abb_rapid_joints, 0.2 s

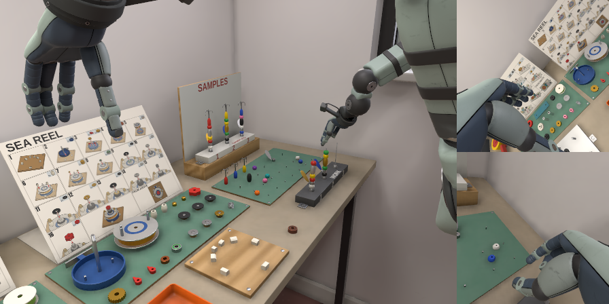R joints 141 48 17 115 50 27 37, 514 -401 890, 39 17 -91, 40 -92 0, 14, tips 13 20 105, 13 58 105, 6 37 62, -8 34 56. L joints 162 16 -65 68 -70 -44 6, 435 503 1198, -1 0 -100, -100 0 1, 81, tips 13 10 103, 18 -89 104, 3 -89 105, -11 -90 102. Torso joints 668. Base. Camera 107 697 1294, 56 -75 -36, -81 -59 -3
T_ROB_R: MoveAbsJ [141.2,47.9,16.9,115.3,49.7,27.1,37.2], vmax, fine, tool0;
T_ROB_R: g_MoveTo 14.4;
T_ROB_R: Set_thumb [12.8,20.4,104.6];
T_ROB_R: Set_index [13.1,57.8,105.5];
T_ROB_R: Set_middle [5.6,36.9,61.9];
T_ROB_R: Set_ring [-8.4,33.8,55.6];
T_ROB_L: MoveAbsJ [161.6,16.3,-64.7,67.5,-69.7,-44.1,5.6], vmax, fine, tool0;
T_ROB_L: g_MoveTo 80.6;
T_ROB_L: Set_thumb [12.6,10.3,103.3];
T_ROB_L: Set_index [17.7,-89.0,104.3];
T_ROB_L: Set_middle [3.4,-89.5,105.3];
T_ROB_L: Set_ring [-10.5,-90.1,102.1];
Set_torso [668.4];
Set_base [0.0,0.0,0.0];

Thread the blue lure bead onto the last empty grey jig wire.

T_ROB_R: MoveAbsJ [127.0,38.6,22.2,101.6,50.7,23.8,47.0], vmax, fine, tool0;
T_ROB_R: Set_thumb [12.7,20.2,104.6];
T_ROB_R: Set_index [13.1,57.7,105.2];
T_ROB_R: Set_middle [5.6,36.9,62.0];
T_ROB_R: Set_ring [-8.3,33.9,55.8];
T_ROB_L: MoveAbsJ [161.7,16.3,-64.8,67.6,-69.7,-44.2,5.6], vmax, fine, tool0;
Set_base [0.2,0.1,0.0];
